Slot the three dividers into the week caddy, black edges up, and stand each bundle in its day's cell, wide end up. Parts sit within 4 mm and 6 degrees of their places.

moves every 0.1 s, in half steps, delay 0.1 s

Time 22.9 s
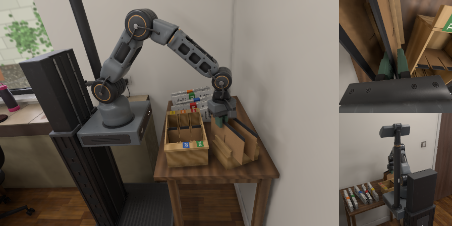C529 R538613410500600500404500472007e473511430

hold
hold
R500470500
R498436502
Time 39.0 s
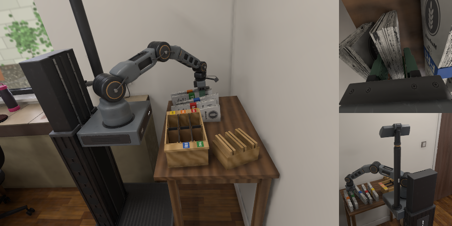C529 R540638541505600500491500400034e480548493

R500498500500498500489
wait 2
R500500500500500500493
hold
R500500500500500500504
hold
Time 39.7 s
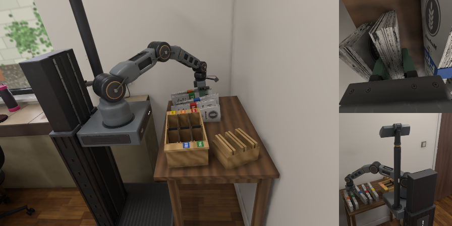C529 R540638541505600500492500400027e480548493

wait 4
R500466500
R500428498
R498394488500502498500
R494384473498504498500
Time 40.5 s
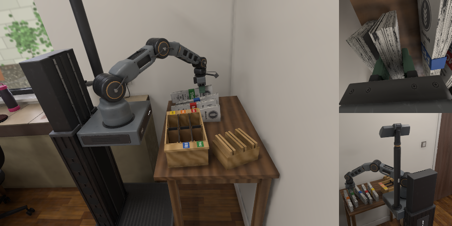C529 R540629541506600500492500400027e479543492

R494378450488510492500
R491382428480518484500
R490388412470528474500
R489394400463536469500
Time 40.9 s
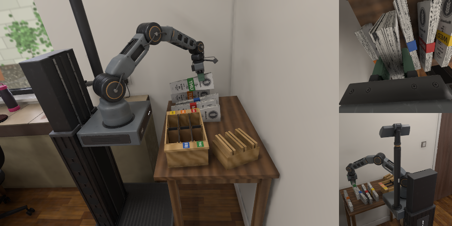C529 R538604530514599490482493402027e472525486

R488400392458540466500
R484408385456540464500
R481414377456540464500
R480420373458542464500
